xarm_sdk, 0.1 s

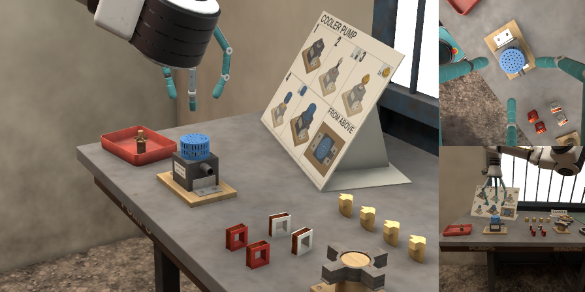R 447 -221 189, 0 0 -100, 38 -92 0, 80, tips 0 -47 200, 40 23 199, -41 23 200. Camera -300 -1288 609, 56 74 -37, 80 -60 0
arm.set_servo_cartesian([446.6, -221.3, 188.6, -180.0, 0.0, 22.5])
arm.set_gripper_position(388)
arm.move_thumb(0.0, -46.5, 200.0)
arm.move_index(39.6, 22.9, 198.9)
arm.move_middle(-40.6, 23.0, 199.8)

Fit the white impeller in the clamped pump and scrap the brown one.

finish()
